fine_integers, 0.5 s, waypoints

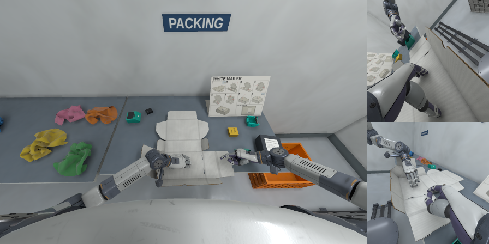R 338 -262 881, -25 50 -83, 65 72 24, 0, tips 33 78 94, 28 110 121, 6 40 64, -10 38 59, -22 38 54. L 350 23 815, 17 -2 -98, -6 100 -3, 96, tips 14 12 122, 21 -101 125, 4 -106 126, -13 -107 122, -28 -105 102. Base. Head 0 53. Camera 122 0 1556, 60 0 -80, 0 -100 0
33816,-26185,88075,-8611,-25152,-5741,0,3267,7818,9445,2846,10962,12115,557,4037,6388,-1009,3766,5856,-2170,3752,5426,34989,2274,81466,-853,29665,-309,9600,1425,1243,12225,2065,-10146,12530,410,-10608,12573,-1251,-10669,12171,-2822,-10455,10212,0,0,0,-25,9243

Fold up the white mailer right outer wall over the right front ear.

22068,-27259,85454,-9977,-23272,-6201,0,3266,7819,9435,2837,10944,12121,555,4039,6378,-1015,3769,5840,-2158,3745,5469,35037,2433,80790,-852,29682,-251,8575,1526,745,12321,2069,-9146,12729,399,-10571,12565,-1256,-10685,12167,-2813,-10471,10218,-2,-2,-1,-54,9242
